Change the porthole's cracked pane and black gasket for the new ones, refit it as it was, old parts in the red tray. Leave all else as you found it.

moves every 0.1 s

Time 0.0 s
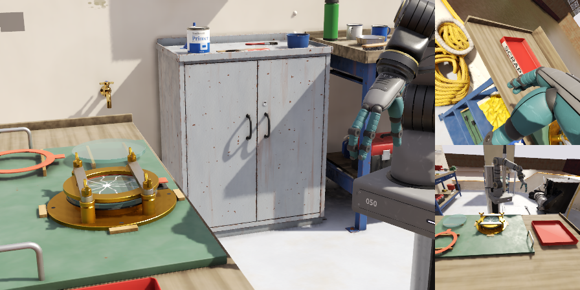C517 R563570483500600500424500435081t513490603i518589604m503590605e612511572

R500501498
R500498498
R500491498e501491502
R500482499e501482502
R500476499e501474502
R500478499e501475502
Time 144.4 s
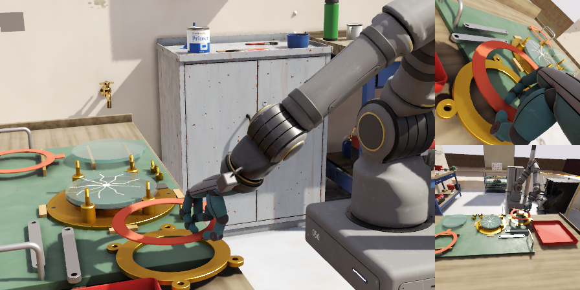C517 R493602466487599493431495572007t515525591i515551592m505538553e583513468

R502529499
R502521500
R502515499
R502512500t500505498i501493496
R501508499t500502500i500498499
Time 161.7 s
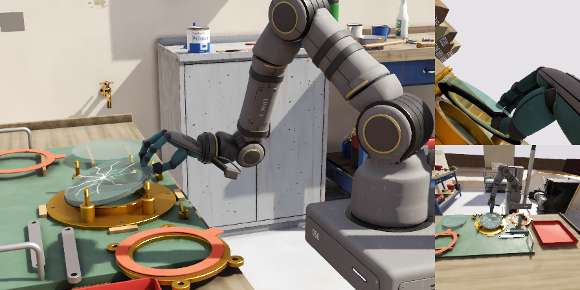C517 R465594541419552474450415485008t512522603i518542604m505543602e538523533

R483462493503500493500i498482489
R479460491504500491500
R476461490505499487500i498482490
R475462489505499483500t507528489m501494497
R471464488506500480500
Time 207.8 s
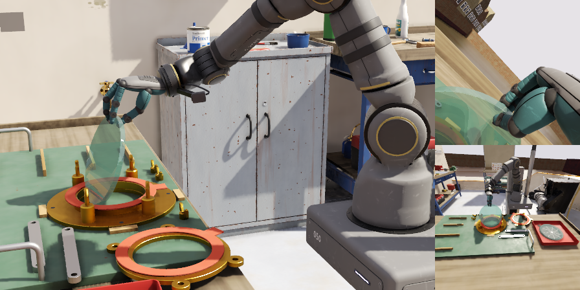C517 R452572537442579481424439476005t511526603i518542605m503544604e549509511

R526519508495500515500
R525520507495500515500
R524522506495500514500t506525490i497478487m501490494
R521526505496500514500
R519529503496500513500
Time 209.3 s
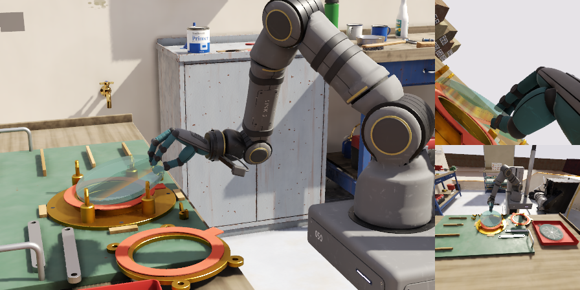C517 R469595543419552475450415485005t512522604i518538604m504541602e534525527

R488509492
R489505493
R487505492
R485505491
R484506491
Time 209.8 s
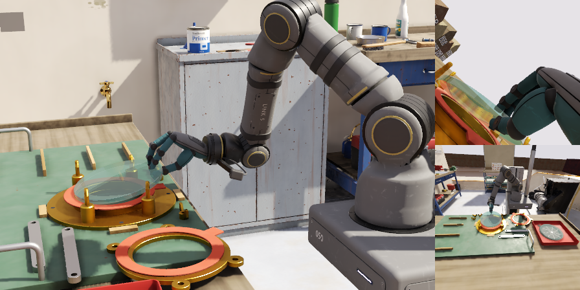C517 R468597543418552475450415485006t512519604i517536603m504539601e533526527

R486507491
R487508492
R489509493
R490510493
R491511493
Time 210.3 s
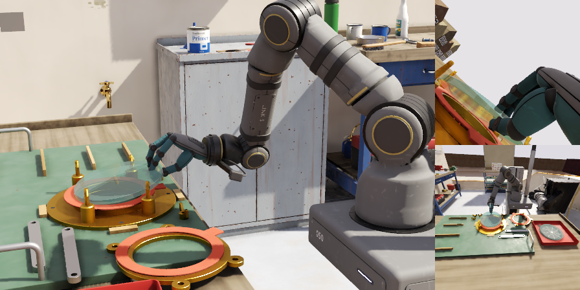C517 R468597543418552475450414485006t512519604i517536603m504539601e532527528

R491512493
R492511493
R493510493t503527491i499489494m500498499
Rt501509498i499496498m500499499
Rt500499500i500500499m500500499
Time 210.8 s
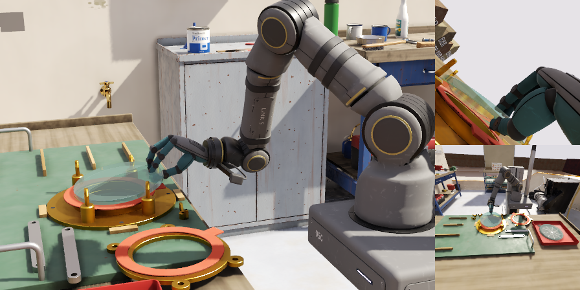C517 R468598543418551475451414485007t512520604i517538603m505540602e532528528

Rt500498500i501500499m500501500
R493509494t501497500i500501499m500501500
Rt501497500i500501500m500502500
Rt501496500i500505501m500506501
Rt500500501i501514502m500512503
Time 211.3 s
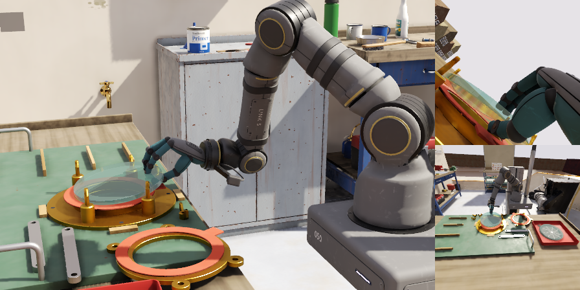C517 R466600542419552475450415484016t512515604i517543604m505544602e531528528

Rt500504501i501516501m499514503
R501502498t500506500i500515500
R504500499t500504500i500505500m499503501
R507499500t500503500i500499500
R508498501t500503500
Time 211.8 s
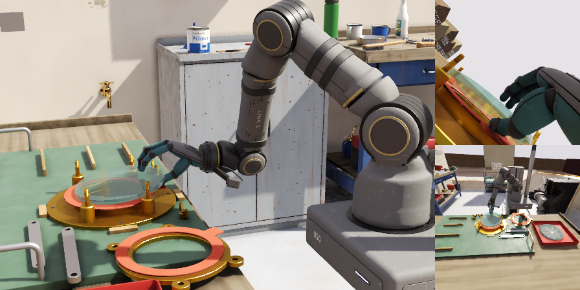C517 R466601542419553474449415484025t512520604i518558605m504557605e531528528

R509498502t500504500m500499500
R510499502i500499501
R510499502
R510499502
hold
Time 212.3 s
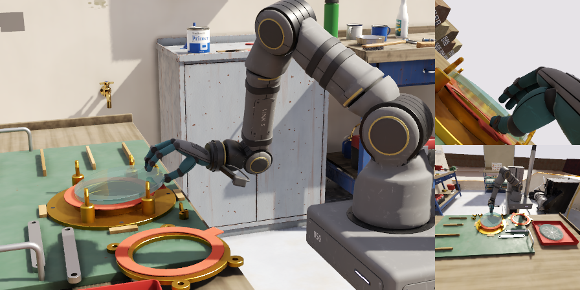C517 R470601543419553474449415484021t513523604i518556606m504556605e532528529

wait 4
Rt501500500
R502499500
hold
hold
R511495502501500499500
R519491503502500496500t499499500
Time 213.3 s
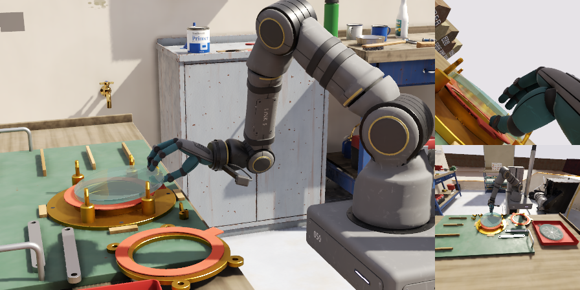C517 R471600543419553474449415484021t513522605i518556606m504556605e532527529

R518486501504500490500
R511483496505500485500
R501482491507500480500t500501500
R494481489507500478500
R490481488508500477500
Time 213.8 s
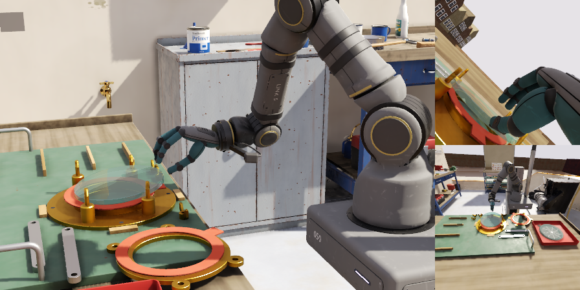C517 R474595542432570478433429479021t513522605i518556606m504556605e541516521

R489480487508501477500t500501500
R488480487508501477500
R487481487508501476500
R486483486508500476500
R485484485508500476500
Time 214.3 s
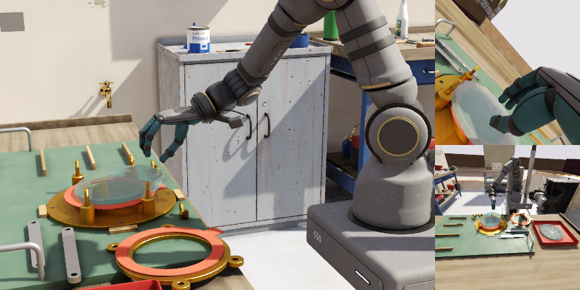C517 R470589537459590486414457473020t513523605i518556606m504556605e553507510

R483487484508501477500
R481489482509501477500
R480492480509501478500
R481493481508501479500
R487496486506501485500
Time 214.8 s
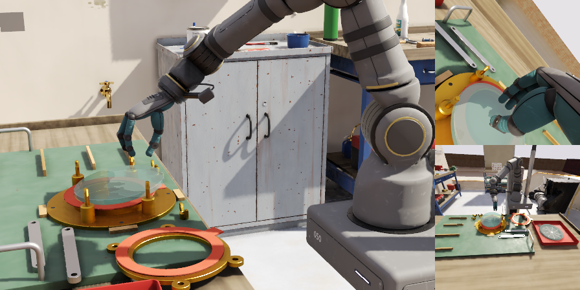C517 R463585530489599497405489470020t513523605i518556606m504556605e552507505

R493497492
hold
hold
hold
hold
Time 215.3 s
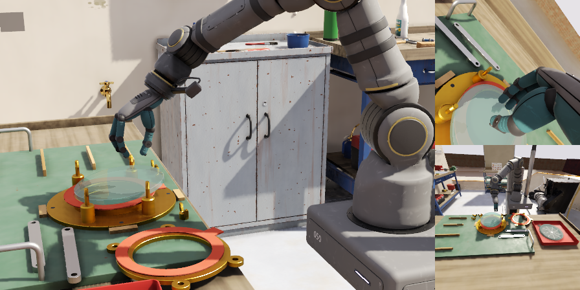C517 R461585529497600500405497470020t513523605i518556606m504556605e550507504

R507501505497500507500t500497500i500503500m500502500
R513503511494500515500t500495500i500505500m500505500
R518504516493500521500
R520504519492500524500
R520504519492500525500
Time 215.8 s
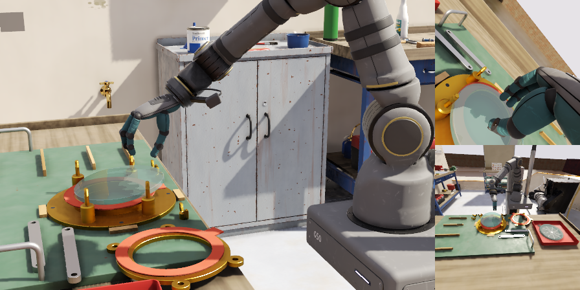C517 R466586533476597491408474471029t513518605i518560606m504560605e554506507

R519505520492500525500
R519505519493501525500
R519505519493501525500
R518506519493501525500
R517508518492500525500
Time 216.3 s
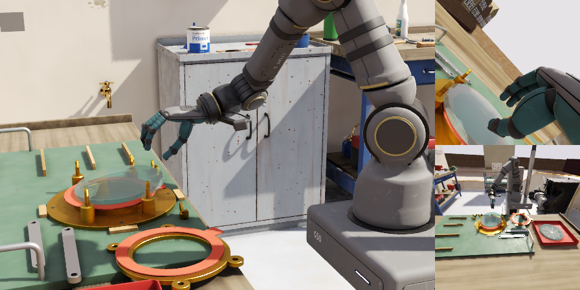C517 R472588540445582482422442476030t513518605i518561606m504561605e551508513

R515512515493500523500e468523524
R512516512494500521500
R509520508495501517500
R506523504496500514500
R504524501496500512500
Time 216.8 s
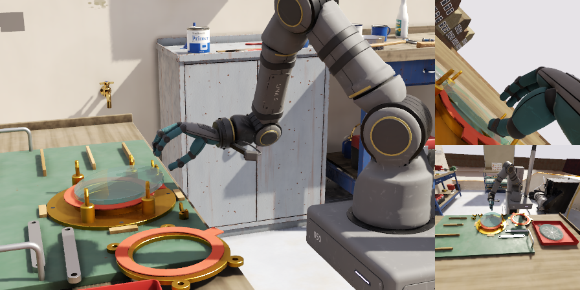C517 R475595544426563476439423481030t513518605i518561606m504561605e540518523

R501523499496500511500
R496517497497500508500
R490511496
R486505494
R485501494
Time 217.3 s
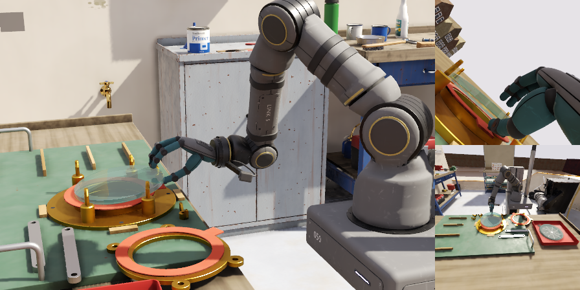C517 R471600543421556475446417484030t513518605i518561606m504561605e533526528

R489499495
hold
hold
Rt500504500i500496500m500497500
Rt500506500i500494500m500495500
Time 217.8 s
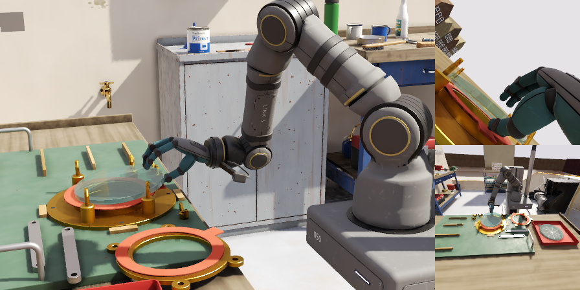C517 R469600542421556475446417484028t513519605i518559606m504559605e533526527

Rt500501500i500494500
Ri500493500m500495500
Ri500494500m500495500
Ri500493500m500495500
Ri500493500m500495500
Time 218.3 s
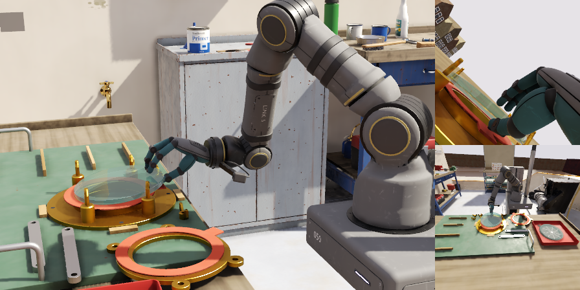C517 R469600542421556475446417484019t513519605i518549606m504552605e533526527

Ri500493500m500495500
Ri500494499m500495500
Rm500495500
Rm500495500
Rt500504500m500499500
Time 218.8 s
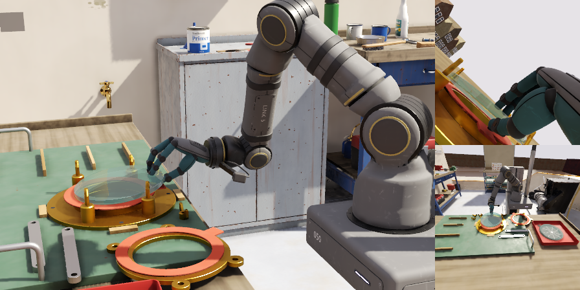C517 R469600542421556475446417484013t513518605i518543606m504544605e533526527

Rt501511498i499494498m500499499
Rt501518496i498490496m500497498
Rt502522494i498487494m500496497
Rt501520494i499486494m500496497
hold
hold
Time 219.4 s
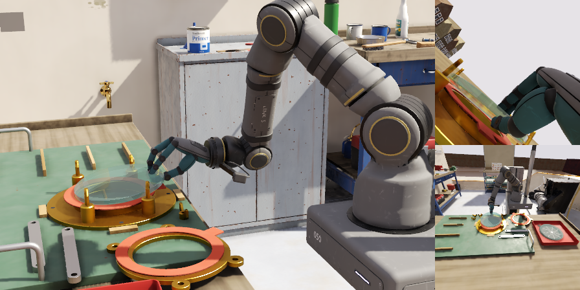C517 R469600542421556474447417484008t511523604i514543605m503545604e532526527

R501501500t503518495i502486494
R501503500
R501504500
R501505499i498487494
R501505498
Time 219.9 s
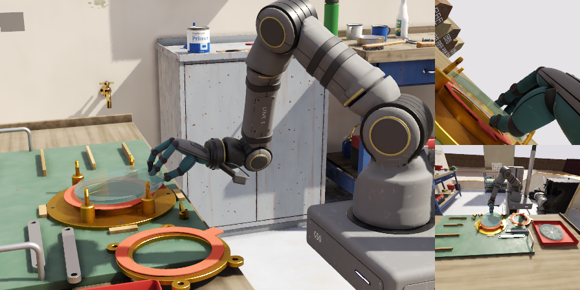C517 R469600543420555475447416484009t514523604i521543606m503545604e532527528

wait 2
R501502498
R501500498
R501498498
R501497497
R502497497i493486493
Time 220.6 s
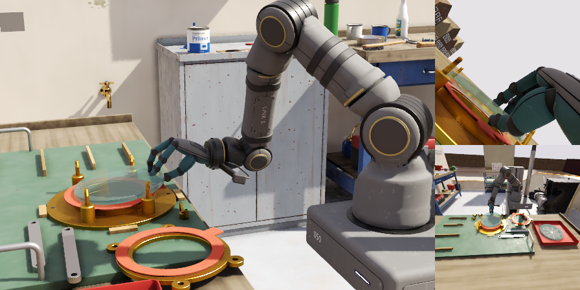C517 R469600543421555475447417484008t515522605i523543606m503544604e532527527

R503497497
R504498498
R504499498
R504501499
R504502499
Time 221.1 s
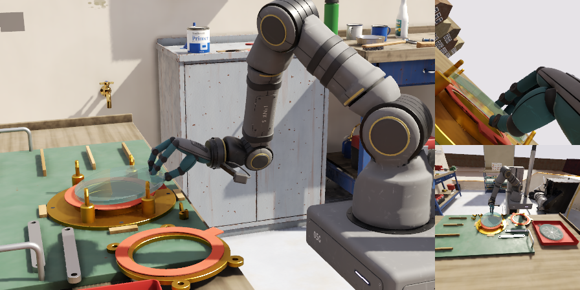C517 R470600542421555475447417484008t514523604i520543605m503544604e533526527

R503504499
R502504499
Rt499518494i496484492m501496499
hold
Rt499516495i497485493
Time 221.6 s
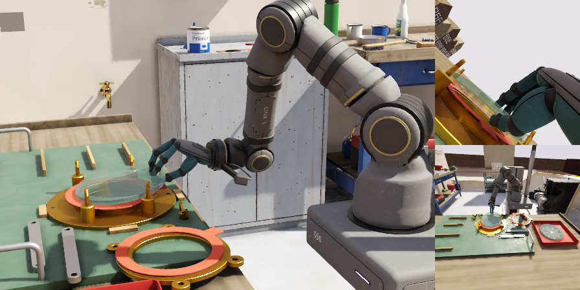C517 R470600542420555475448416484008t514524604i519544606m504546605e532527528

hold
hold
hold
R499502500
R498502499
R496502499
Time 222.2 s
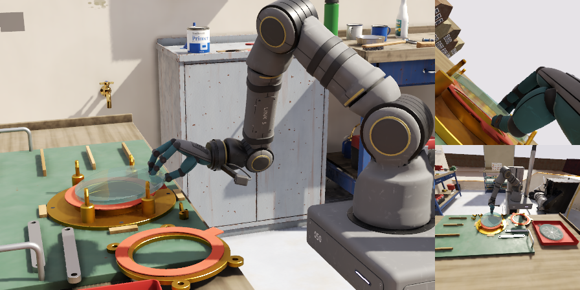C517 R470601542421555474447416484009t511524604i514544606m504546605e532527528

R495503498
R494503498
R494502497
R494502497
hold
